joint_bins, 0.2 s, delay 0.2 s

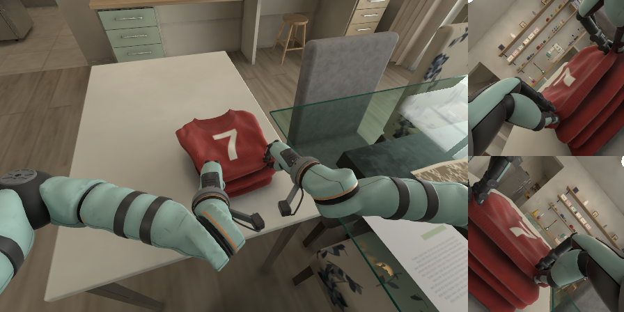R joints 50 69 -56 135 20 -69 96, 506 -155 88, 49 13 -86, 82 29 50, 1, tips 11 28 105, 18 40 105, 3 43 106. L joints 80 26 -82 122 61 -146 161, 468 -17 87, 49 -1 -87, -87 -5 -49, 0, tips 14 -31 105, 19 -42 106, 3 -41 105. Torso joints 174. Base. Head -8 38. Camera 190 -13 504, 63 -11 -77, -14 -99 3

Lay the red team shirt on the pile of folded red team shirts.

128 128 128 128 128 128 128 0 128 128 128 128 128 128 128 128 128 128 128 128 128 128 128 128 0 128 128 128 128 128 128 128 128 128 128 128 128 128 128 128
